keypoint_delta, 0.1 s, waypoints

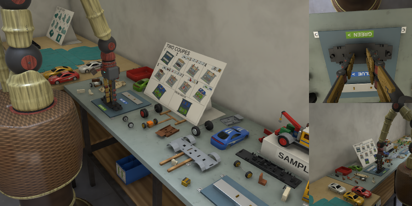R -207 608 1229, 1 100 2, -58 -1 81, 31. Base. Camera 647, 0 46 89, 100 -1 0

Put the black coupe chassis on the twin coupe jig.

R498516498489500515510500485 B500500500
